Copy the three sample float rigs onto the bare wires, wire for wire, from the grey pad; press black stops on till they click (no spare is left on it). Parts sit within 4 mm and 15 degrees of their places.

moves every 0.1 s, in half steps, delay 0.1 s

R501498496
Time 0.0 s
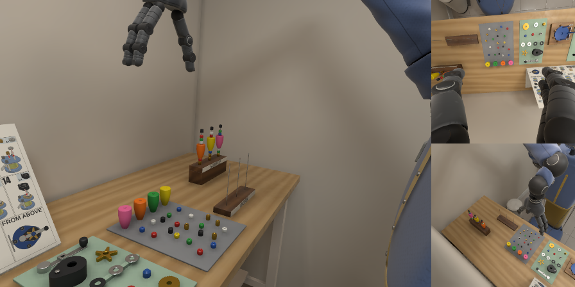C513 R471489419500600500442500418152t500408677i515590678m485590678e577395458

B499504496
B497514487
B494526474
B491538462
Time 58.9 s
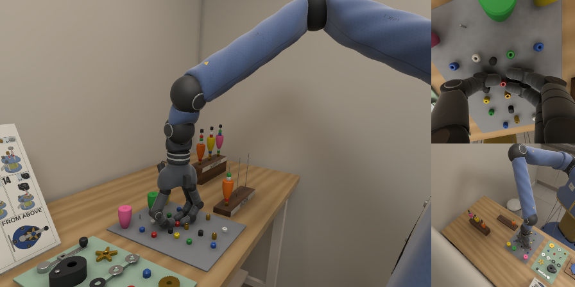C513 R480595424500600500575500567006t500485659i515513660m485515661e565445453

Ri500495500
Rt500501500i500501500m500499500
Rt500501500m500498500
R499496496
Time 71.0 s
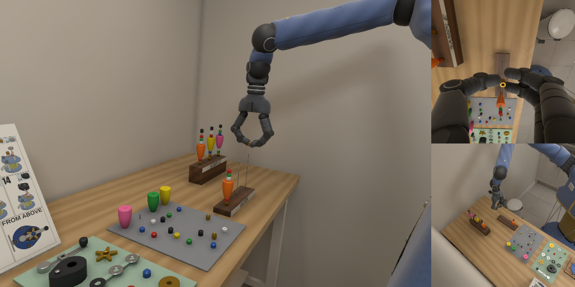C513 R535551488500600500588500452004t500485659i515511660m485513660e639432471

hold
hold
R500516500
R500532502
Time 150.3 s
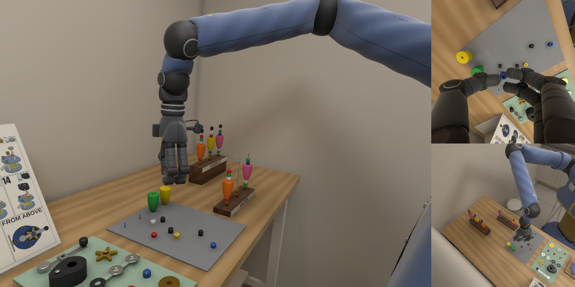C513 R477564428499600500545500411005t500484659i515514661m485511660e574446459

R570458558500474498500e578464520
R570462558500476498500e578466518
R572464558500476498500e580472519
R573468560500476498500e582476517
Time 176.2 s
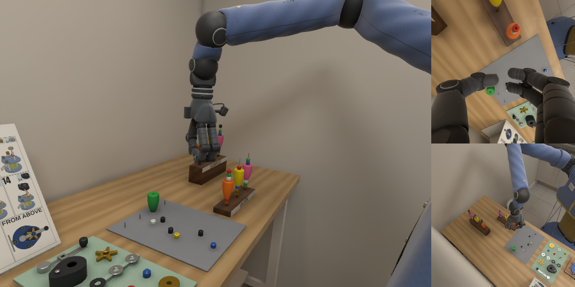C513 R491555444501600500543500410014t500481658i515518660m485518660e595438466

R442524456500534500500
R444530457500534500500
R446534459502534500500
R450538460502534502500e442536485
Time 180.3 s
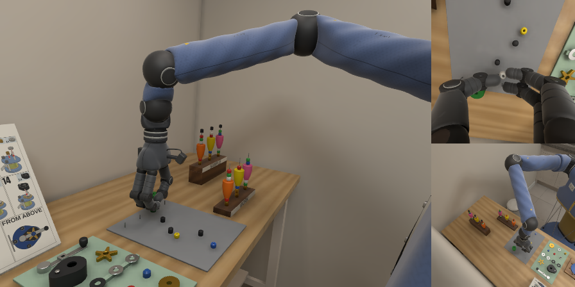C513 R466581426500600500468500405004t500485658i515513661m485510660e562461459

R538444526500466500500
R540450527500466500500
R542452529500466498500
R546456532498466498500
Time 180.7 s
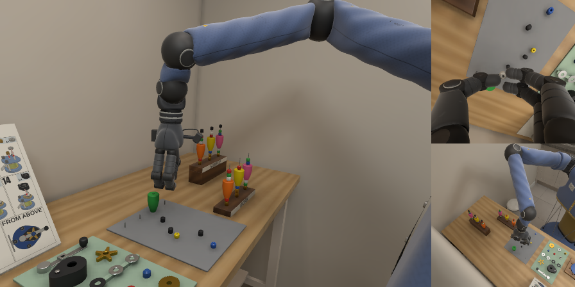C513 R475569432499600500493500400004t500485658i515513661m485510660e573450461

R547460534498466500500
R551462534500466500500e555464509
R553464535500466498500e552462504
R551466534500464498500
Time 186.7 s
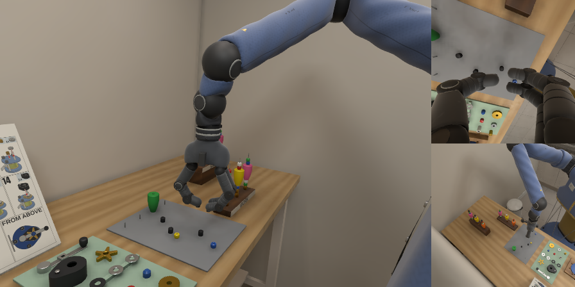C513 R499579413501600500598499479014t500481659i515518660m485517660e582437459

R496552487500490502500e477536506
R501534494500494500500
R501514496
hold
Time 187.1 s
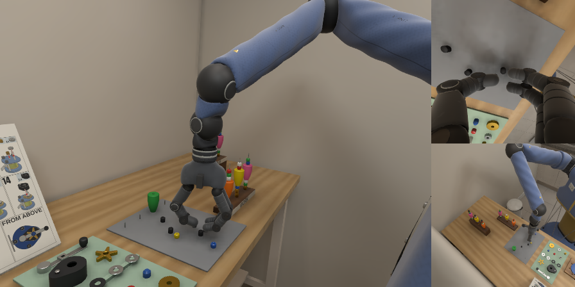C513 R498589411501600500599499485014t500481659i515518660m485517660e575444459

hold
hold
R498506498
R500516498
R500522498
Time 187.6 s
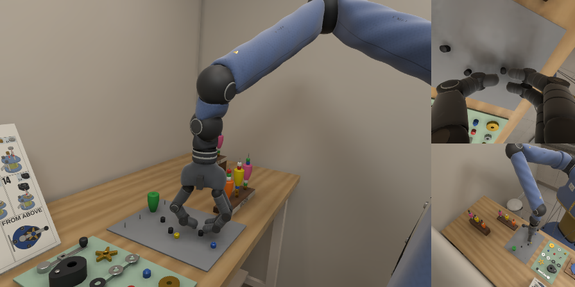C513 R498590411500600500599500485014t500481659i515518660m485517660e575445459

R500522498
R498516498
R498510498
hold
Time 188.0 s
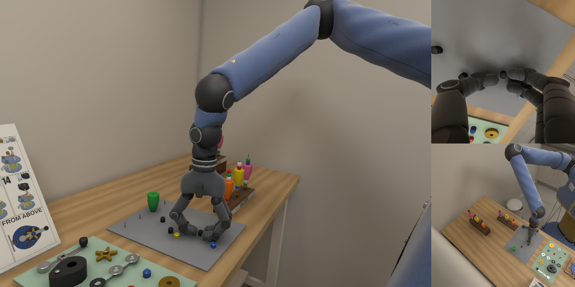C513 R498595411500600500599500485014t500481659i515518660m485517660e573449460

hold
hold
Rt500505500i500495500m500495500
hold
Rt500505500i500495500m500495500
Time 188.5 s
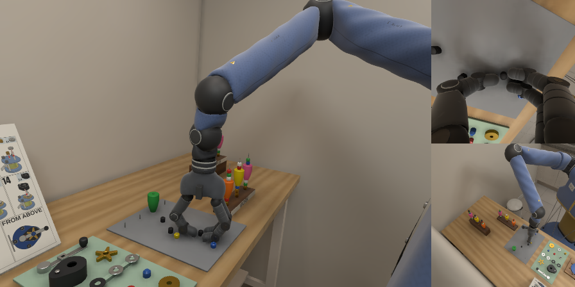C513 R498595411500600500599500485012t500482659i515517660m485516660e573449460

Rt500499500i500501500m500495500
Ri500501500m500495500
Rm500495500
Rt500501500i500498500m500501500
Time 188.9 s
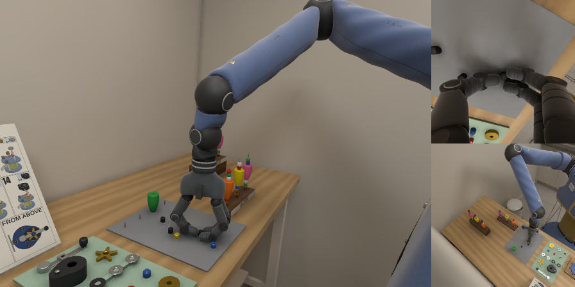C513 R498595411500600500599500485006t500484659i515515660m485510660e573449460

hold
R500492498t500502500m500502500
R500484498
R500466498i500498499
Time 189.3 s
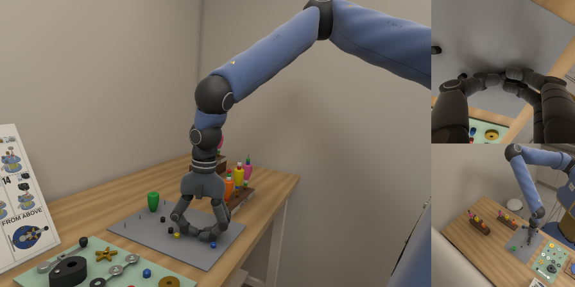C513 R498595412500600500599500485005t500484659i515514661m485510660e573449460

R502448500e521466495
R504428511500502500500e535452495
R511412522500506500500e553448500
R516406539500512500500t500501499e566450504
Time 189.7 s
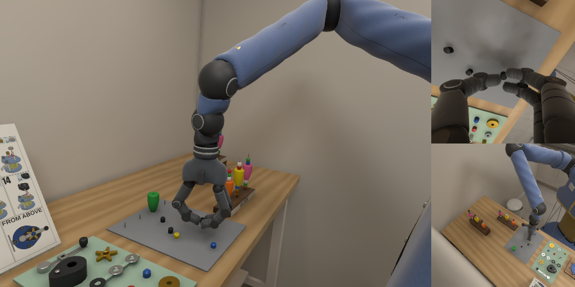C513 R498585413500600500599500485005t500485659i515514660m485510660e578442459

R522410552500516500500e572454507
R526418563500518498500e573460510
R529426569500518498500e573468510
R531432574500518498500e575474510
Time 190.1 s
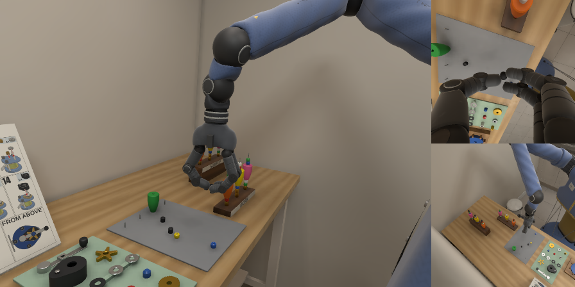C513 R503565424499600500597501474004t500485658i515514660m485510660e594431461

R534438576500518498500e572476507
R534448576500518498500e566482508
R533458574500516500500e557490509
R525476559500514498500
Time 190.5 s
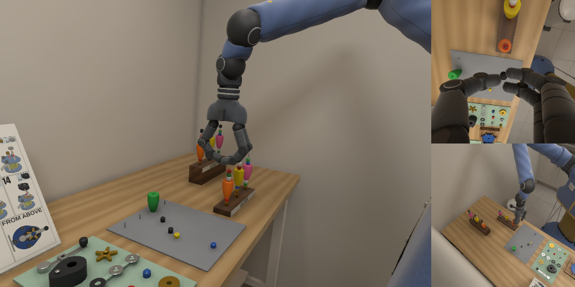C513 R511552441500600500592500461004t500485658i515514660m485510660e611425462

R515498533502512498500
R504508513502508498500
hold
R500500498
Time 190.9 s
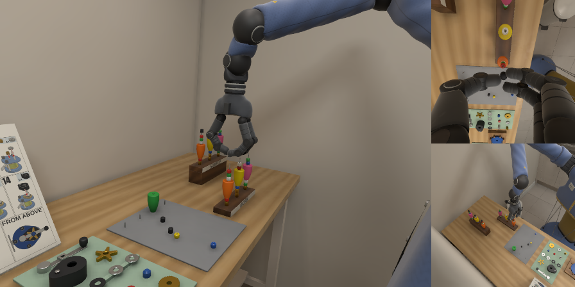C513 R515551450500600500588500453004t500485658i515514660m485510660e616425464

hold
R501498496
R501506496
R500522498
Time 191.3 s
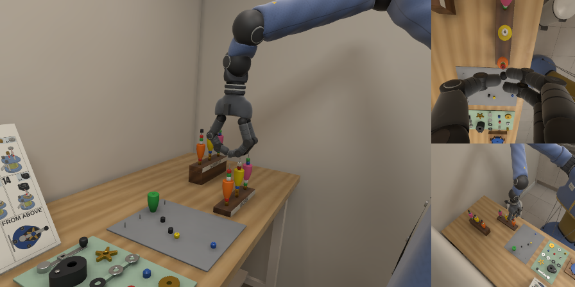C513 R515551450500600500588500453004t500485658i515514660m485510660e616425464

R500530498
R498526498
R499520496
R501516496
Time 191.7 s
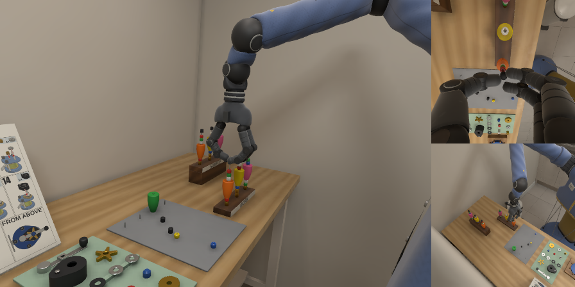C513 R515557450500600500588500453004t500485658i515514660m485510660e615429466

R501510496
hold
hold
hold
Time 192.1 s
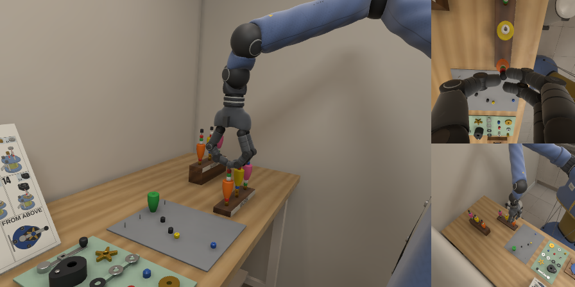C513 R515559450500600500588500453004t500485658i515513660m485510660e614430467

Ri500499500
Rt500501500i500499500
Rt500498500i500502500m500502500
Rt500497500i500503500m500503500
Rt500496500i500505500m500505500
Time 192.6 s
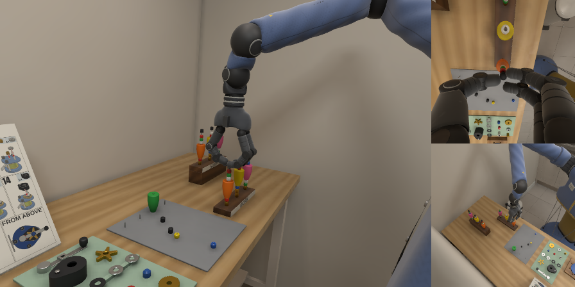C513 R515559450500600500588500453006t500484658i515514660m485511660e614430467

Rt500496500
Rt500498500i500502500m500505500
hold
R498492498
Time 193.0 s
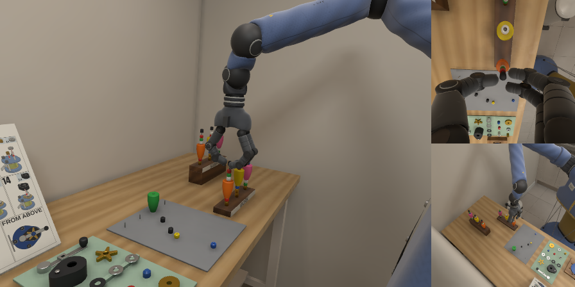C513 R515559450500600500588500453015t500480658i515518660m485516660e614430467

R498482498
R501474496
R503472496e511484492
R511478496
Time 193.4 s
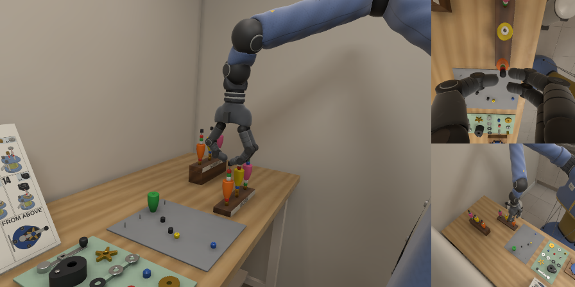C513 R515556450500600500588500453016t500480658i515518660m485518660e615429466

R521486495
R523498496
R515506496
R507510497
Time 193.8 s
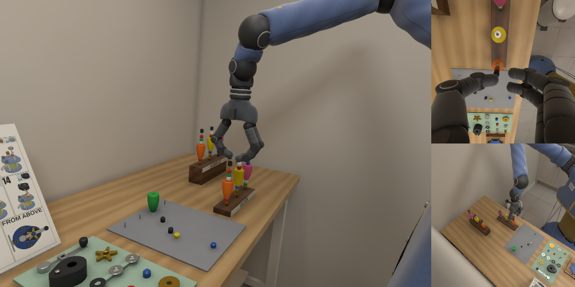C513 R520554450500600500588500453016t500480658i515518660m485518660e619427465

R501512496
R499512496
R501510496
R503512496
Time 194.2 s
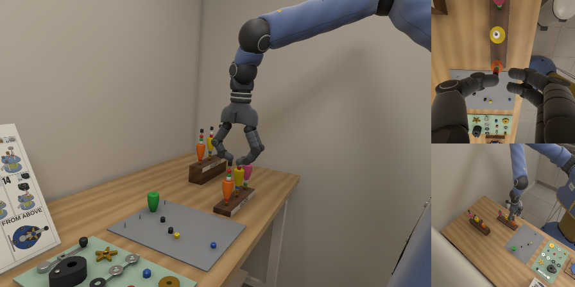C513 R520556450500600500588500453015t500481657i515518660m485518660e619428466

R503514496t500499503
R503514496
Rt500499504
R503506494t500498505
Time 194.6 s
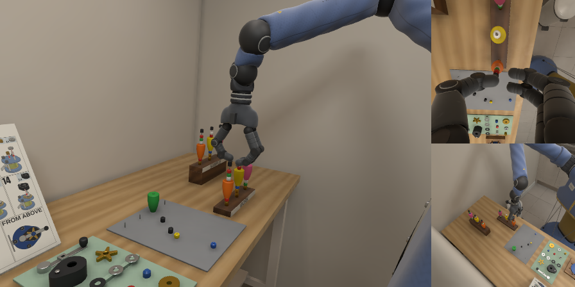C513 R519557450499600500588501453014t500481656i515518660m485518660e619429467

R505494495
R501488494t500498505
R492484497
R484484497t500499502
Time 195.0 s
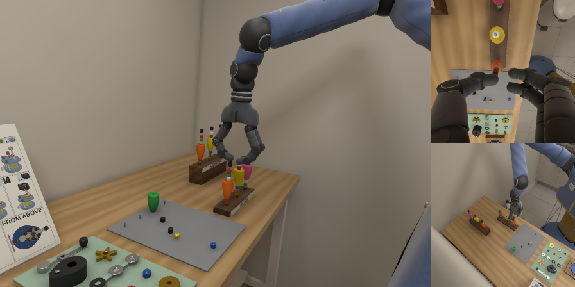C513 R520555450500600500588500453016t500479661i515518660m485518660e620428466

R476490498t500501499
R478502499t500501498
R488512498t500501497
R496518499e493510505
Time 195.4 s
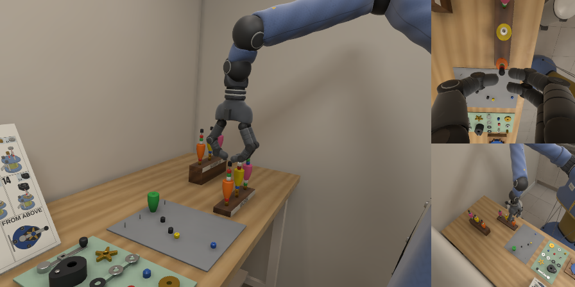C513 R515555450501600500588499453015t500480660i515518660m485518660e616428465

R500520498
R501518496
R498512498
R498506498
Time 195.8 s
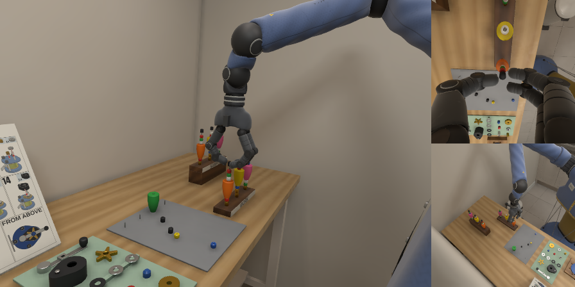C513 R515559450500600500588500453015t500480658i515518660m485518660e614430466

hold
hold
hold
Rt500505500i500495500m500495500
hold
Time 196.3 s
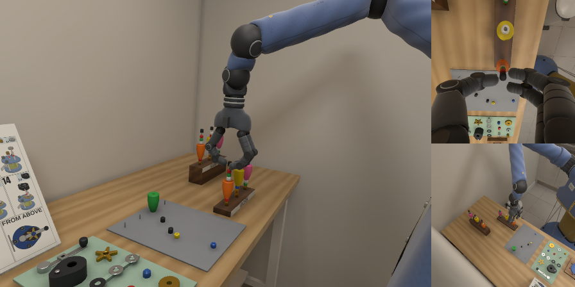C513 R515560450500600500588500453015t500480658i515518660m485518660e614430467

Ri500495500m500495500
Rt500498500i500495500m500495500
Ri500495500m500495500
Ri500500499m500495500
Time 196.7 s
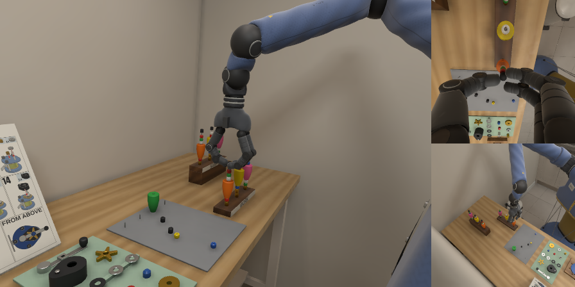C513 R515560450500600500588500453006t500483659i515513661m485511660e614430467

Rt500502499i500499498m500500499
Rt500503499i500498498m500501499
Rt500503499i500497499m500501499
R501496496
R501494496
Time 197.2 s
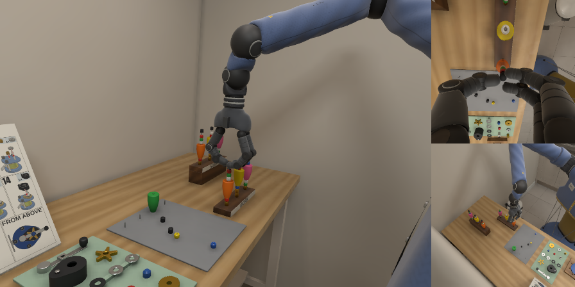C513 R515560450500600500588500453004t500484658i515512660m485510659e614430467

R498492498
R498492498
hold
hold
